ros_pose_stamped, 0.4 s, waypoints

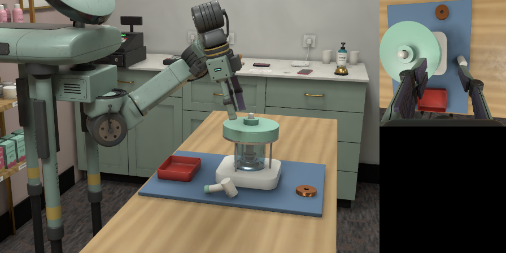R 650 -133 237, 28 11 -95, -1 -99 -12, 54. Base. Camera 879 -1408 564, -25 93 -28, 96 26 0
pose: {position: {x: 0.6505, y: -0.1329, z: 0.2371}, orientation: {x: -0.989, y: 0.012, z: -0.139, w: 0.057}}
gripper: {position: 0.0541}
base: {forward: 0.0000, left: 0.0000, turn_left: 0.000}

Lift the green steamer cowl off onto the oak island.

pose: {position: {x: 0.6776, y: -0.0570, z: 0.2329}, orientation: {x: -1.000, y: 0.000, z: -0.021, w: 0.014}}
